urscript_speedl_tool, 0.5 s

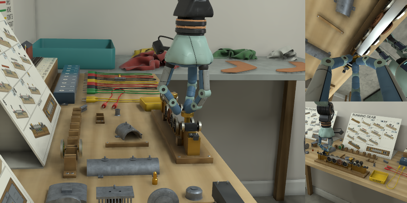R 74 216 855, -1 100 0, 97 1 23, 7, tips 0 -19 145, 7 4 140, -8 3 140. Base. Camera 304, 1 23 97, 100 -3 0

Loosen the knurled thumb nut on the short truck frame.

speedl(in_tool([0.000, 0.001, -0.001, 0.00, 0.00, -0.01]), a=5)
rq_move(152)
set_thumb([0.000, -0.001, 0.000])
set_index([0.027, 0.015, 0.005])
set_middle([-0.027, 0.018, 0.004])
set_base([0.000, 0.000, 0.000])
